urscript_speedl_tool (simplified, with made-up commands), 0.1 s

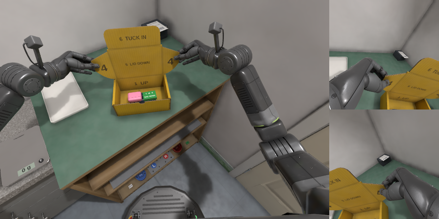R 46 360 504, -85 50 17, 19 0 98, 0, tips 15 40 124, 19 52 126, 4 54 125, -13 53 121, -27 49 110. L -260 361 461, 77 51 38, 45 -1 -90, 0, tips 16 -38 124, 22 -50 125, 5 -51 125, -12 -51 122, -27 -49 109. Base. Head -2 52. Camera 1365, -1 82 58, 100 1 0

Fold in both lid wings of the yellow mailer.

right: speedl(in_tool([-0.002, -0.052, -0.008, -0.69, -0.01, 0.39]), a=5)
right: rq_move(254)
right: set_thumb([0.000, 0.000, 0.000])
right: set_index([0.000, 0.000, 0.000])
right: set_middle([0.000, 0.000, 0.000])
right: set_ring([0.000, 0.000, 0.000])
right: set_little([0.000, 0.000, 0.000])
left: speedl(in_tool([-0.003, 0.051, -0.009, 0.68, 0.02, -0.41]), a=5)
left: rq_move(255)
left: set_thumb([0.000, 0.000, 0.000])
left: set_index([0.000, 0.000, 0.000])
left: set_middle([0.000, 0.000, 0.000])
left: set_ring([0.000, 0.000, 0.000])
left: set_little([0.000, 0.000, 0.000])
set_base([0.000, 0.000, 0.00])
set_head([0.00, 0.00])
